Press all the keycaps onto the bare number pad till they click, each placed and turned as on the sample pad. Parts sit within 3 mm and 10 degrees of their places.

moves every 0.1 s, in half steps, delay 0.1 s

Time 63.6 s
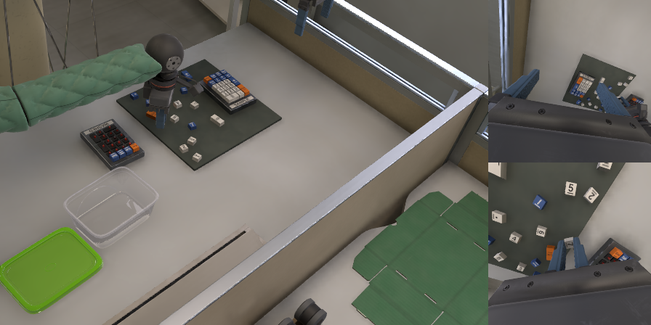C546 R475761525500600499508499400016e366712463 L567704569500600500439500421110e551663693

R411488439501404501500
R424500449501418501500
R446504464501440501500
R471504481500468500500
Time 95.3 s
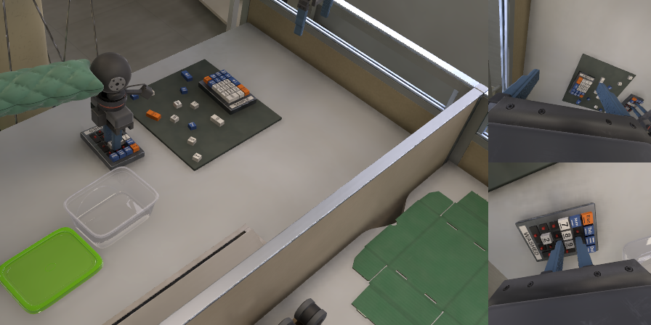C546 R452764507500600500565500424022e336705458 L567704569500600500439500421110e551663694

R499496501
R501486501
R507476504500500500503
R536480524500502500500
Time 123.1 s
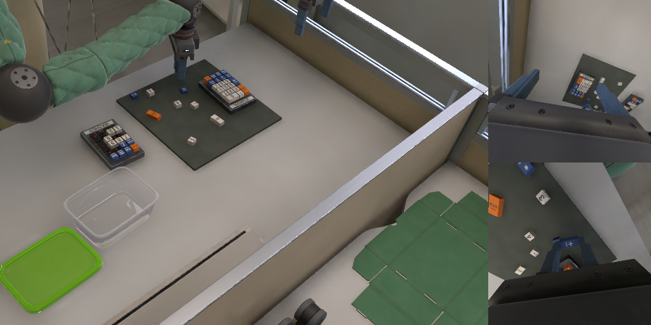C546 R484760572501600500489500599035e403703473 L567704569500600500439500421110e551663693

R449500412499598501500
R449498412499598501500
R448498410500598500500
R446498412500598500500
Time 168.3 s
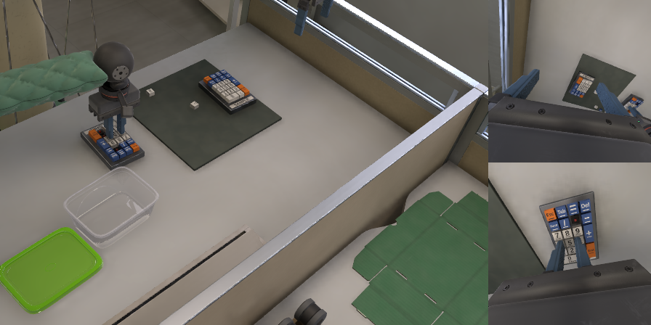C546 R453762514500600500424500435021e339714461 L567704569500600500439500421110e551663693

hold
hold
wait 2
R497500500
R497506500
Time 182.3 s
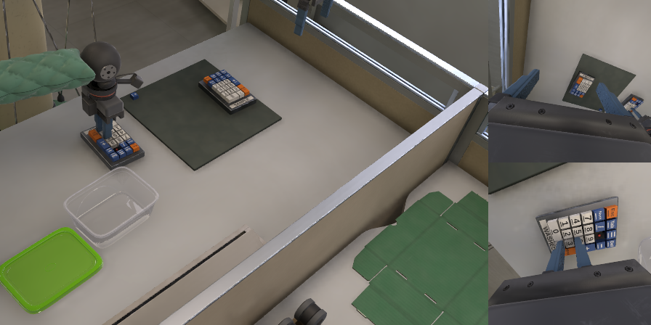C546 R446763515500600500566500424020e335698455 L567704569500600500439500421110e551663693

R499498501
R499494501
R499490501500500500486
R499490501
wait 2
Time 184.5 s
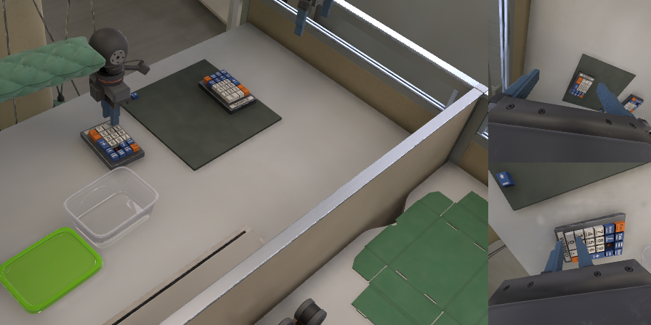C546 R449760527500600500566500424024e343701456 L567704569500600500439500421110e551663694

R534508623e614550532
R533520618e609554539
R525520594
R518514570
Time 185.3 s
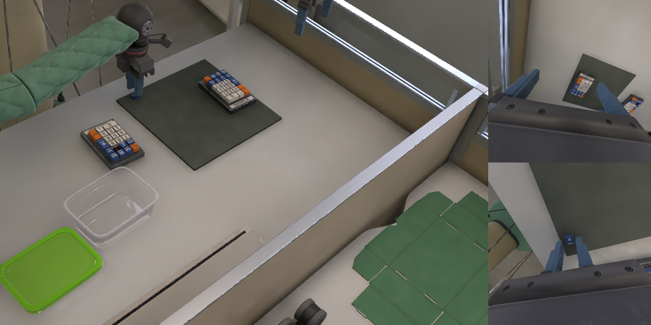C546 R459765559500600500565500424024e374715467 L567704569500600500439500421110e551663693

hold
hold
hold
hold
R497498497
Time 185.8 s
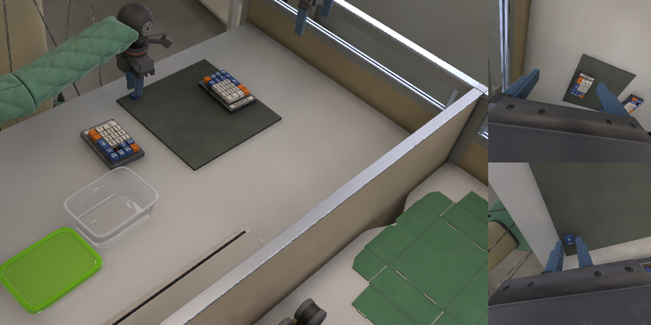C546 R459765559500600500566500424024e374715467 L567704569500600500439500421110e551663694

hold
hold
hold
R499512501
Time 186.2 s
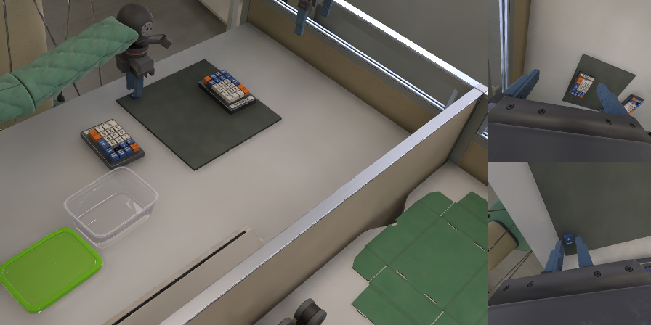C546 R459765559500600500566500424024e374715466 L567704569500600500439500421110e551663693

R499522501500502500497
R496516501
hold
R497498500500500500497
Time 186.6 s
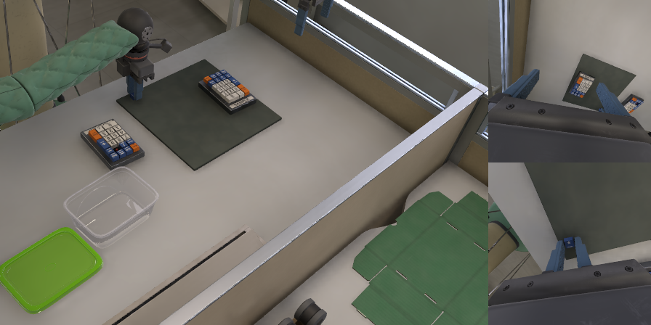C546 R459768559499600500565500424021e373717467 L567704569500600500439500421110e551663693

hold
R497498500500500500497
hold
R497500500501500499497
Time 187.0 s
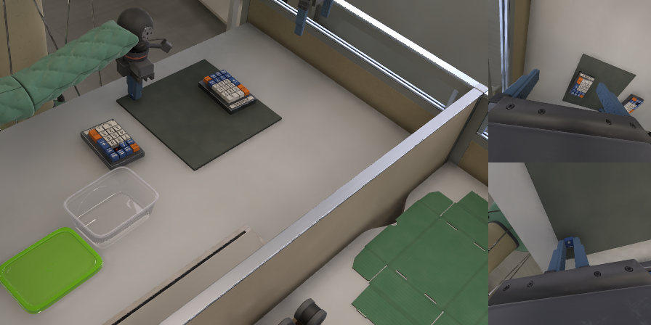C546 R459768559499600500565500424016e373717467 L567704569500600500439500421110e551663693

hold
hold
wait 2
R499484499
R497468492499506499500
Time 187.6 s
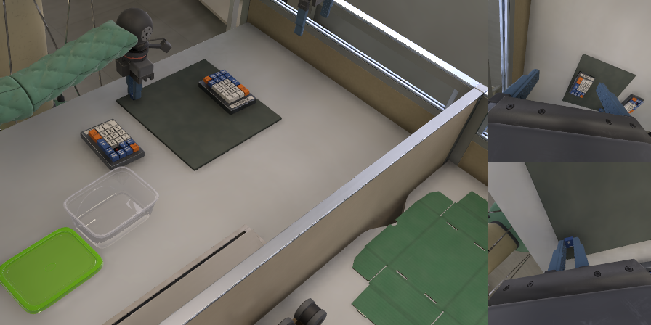C546 R458768559500600500565501424016e373716467 L567704569500600500439500421110e551663693

R495458456499536499500
R493456418500568500500
R491470394500586500500
R488488386500592500500
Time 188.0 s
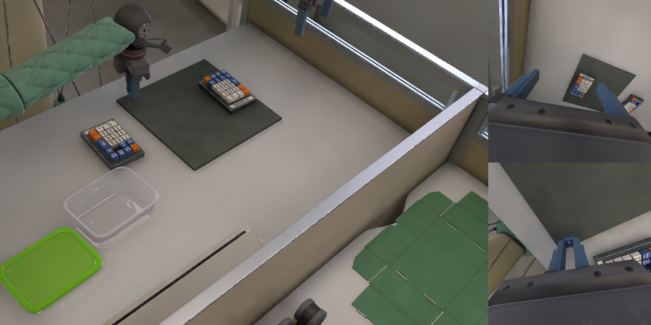C546 R458760547500600500535500406016e362713463 L567704569500600500439500421110e551663693

R490498384500594500500
R491498386500594500500e431486488
R493498387500594500500
R491498391500590500500
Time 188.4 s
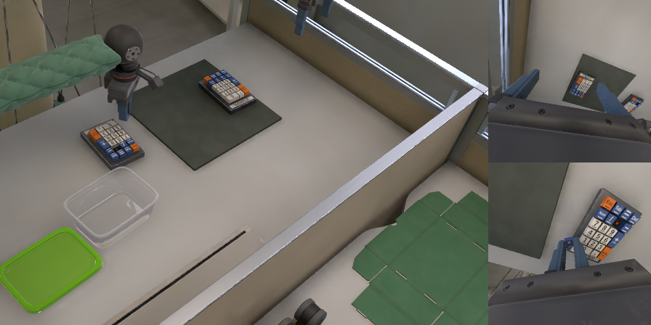C546 R456759525500600501474501403016e348711460 L567704569500600500439500421110e551663694

R493502410497574500500
R495504434497554500500
R495504468500528500500
R498500490500510500500
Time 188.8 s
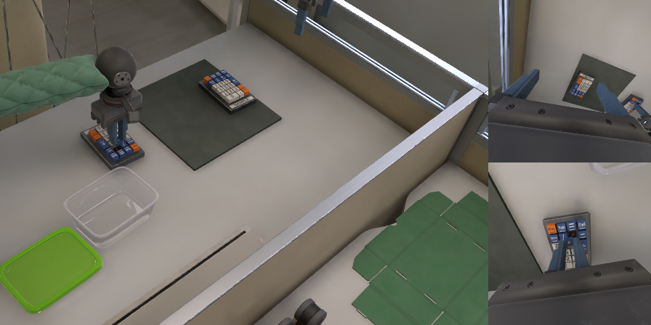C546 R455760504500600500425500433016e337709460 L567704569500600500439500421110e551663694

hold
hold
hold
hold
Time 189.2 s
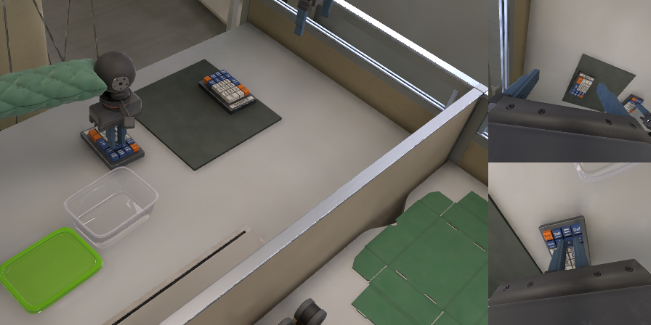C546 R455760504500600500424500435016e337709460 L567704568500600500439500421110e551663693

hold
R499496504
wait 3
R499506501
R499514501
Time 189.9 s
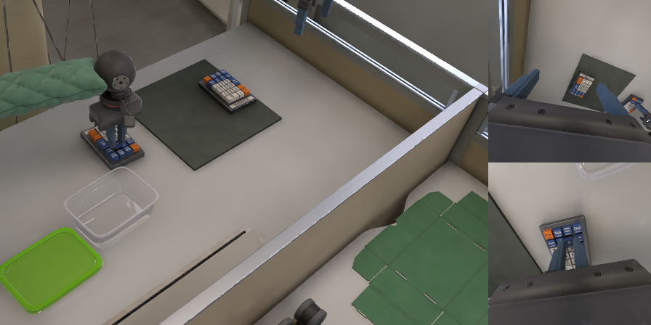C546 R455760504500600500424500435016e337709460 L567704569500600500439500421110e551663693

R499514501
R500508500
hold
R499500501
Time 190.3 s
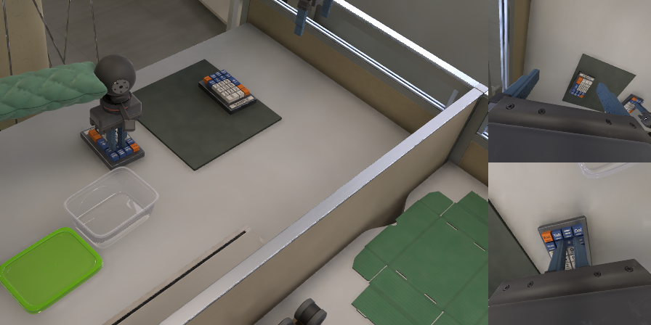C546 R455763504500600500424500435016e337711460 L567704568500600500439500421110e551663693

hold
hold
R499498501500500500505
hold
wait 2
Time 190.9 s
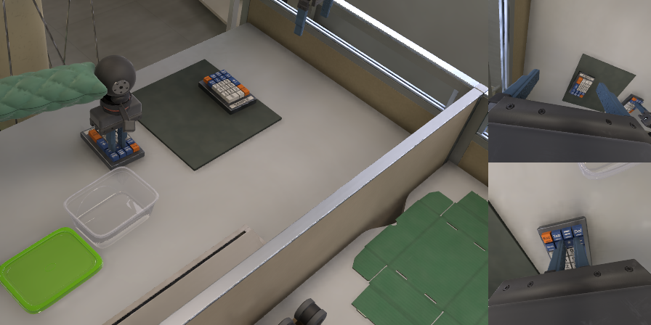C546 R455763504500600500424500435021e337711460 L567704569500600500439500421110e551663693

R499496501
R499490501
R499488501500500500486
hold
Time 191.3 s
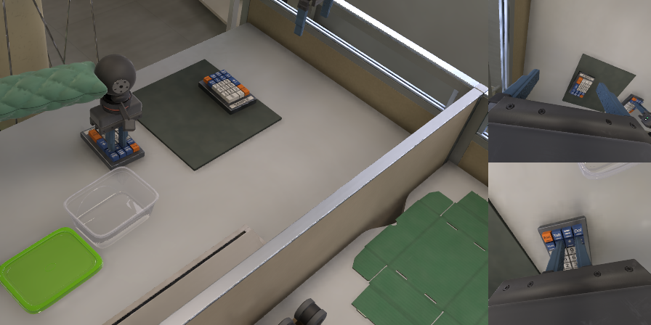C546 R455762504500600500424500435021e337710460 L567704569500600500439500421110e551663693

hold
hold
R499500501
R499506501
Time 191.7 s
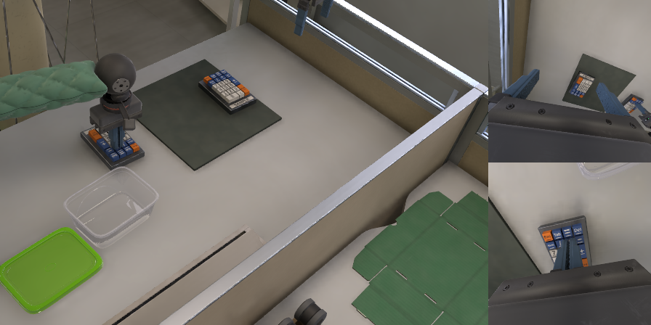C546 R455762504500600500424500435003e337710460 L567704569500600500439500421110e551663693

R499512501
R499514501
R499516501
hold
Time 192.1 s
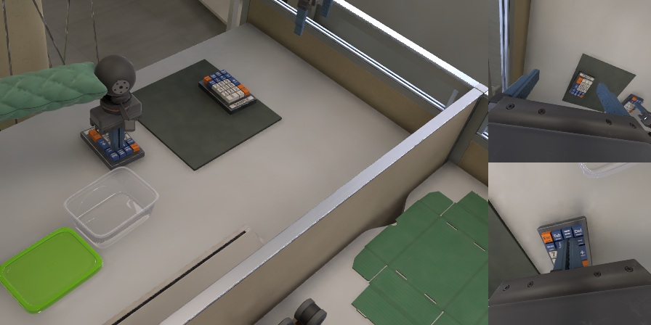C546 R455763504500600500424500434003e337711460 L566704569500600500439500421110e551663693

R499514501500500500500
hold
hold
R497492500
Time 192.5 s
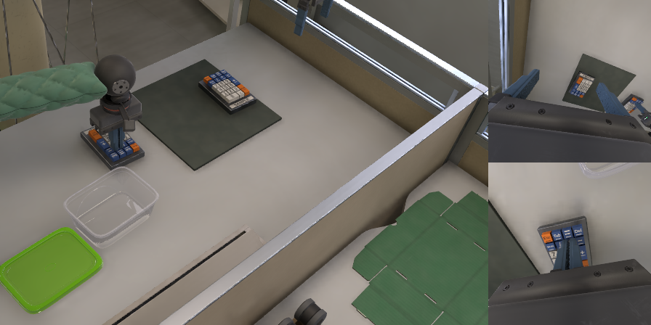C546 R455763504500600500424500434003e337711460 L567704569500600500439500421110e551663693

R500466497500500500540
R505434486500500500540
R510410473500500500540
R514388466500500500540
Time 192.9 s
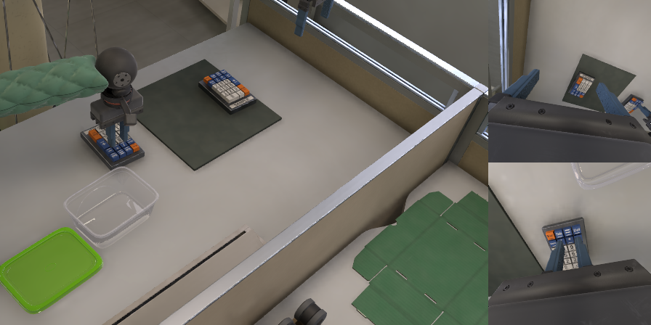C546 R457752501500600500424500434043e338706458 L567704568500600500439500421110e551663693

R516376463500500500540e527450481
R514392469500500500540
R508420477500500500540
R504458487500500500525
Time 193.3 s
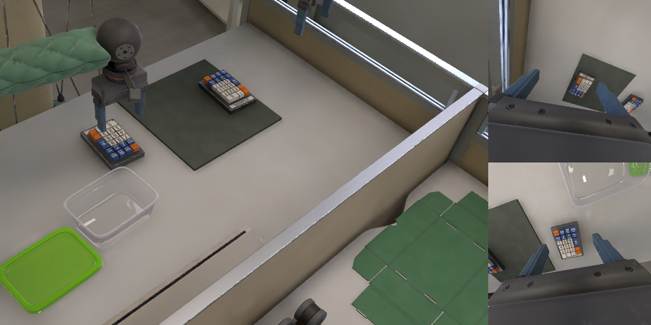C546 R459732494500600500425500434095e341698455 L567704569500600500439500421110e551663694

hold
hold
hold
hold
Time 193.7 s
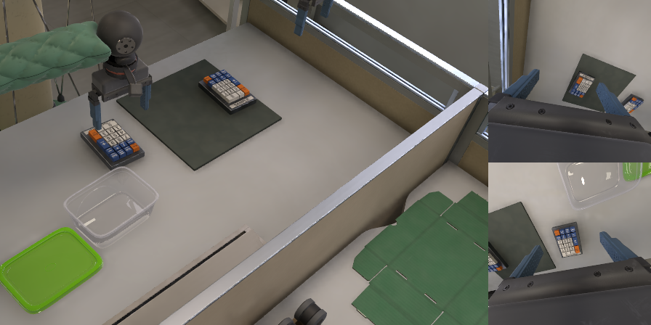C546 R460728493500600500424500434110e342696455 L567704568500600500439500421110e551663694

hold
hold
hold
hold
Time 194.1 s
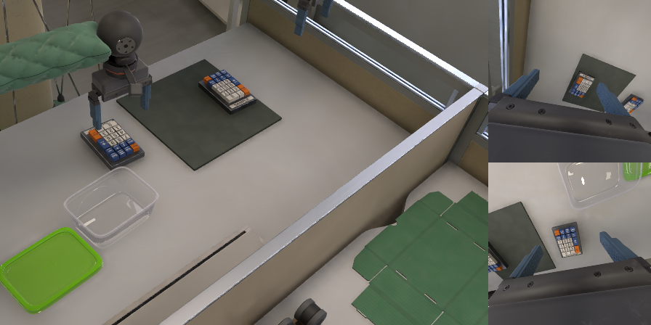C546 R460729493500600500425500434110e342696455 L567704569500600500439500421110e551663694

hold
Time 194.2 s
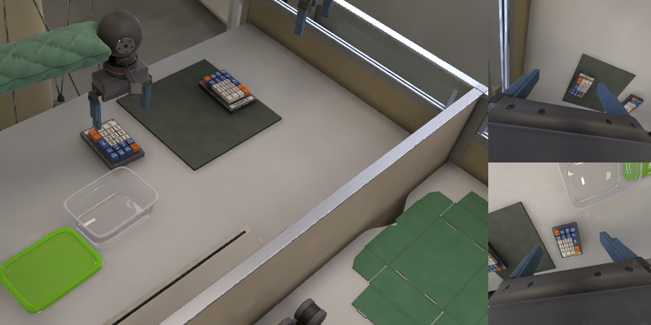C546 R460729493500600500425500434110e342696455 L567704568500600500439500421110e551663694

hold
hold
R499496501
done
